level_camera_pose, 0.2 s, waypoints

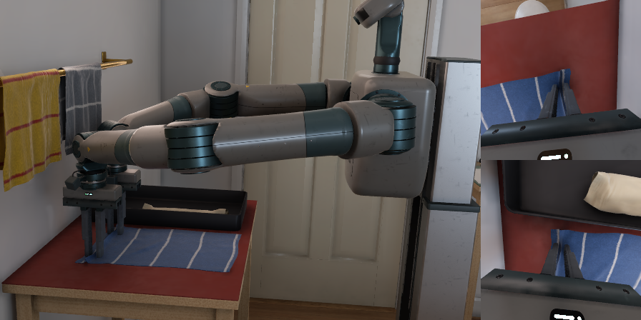R -319 526 1375, -1 100 0, 99 1 -11, 16. L -336 526 1222, 0 100 0, -99 0 11, 17. Base. Camera 539, 1 23 97, 100 -3 0
R420632594499600500599501489016 L416631556500600500401500511017 B500500500

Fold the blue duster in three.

R421632594500600500599500489011 L416633556499600500401499511012 B500501500
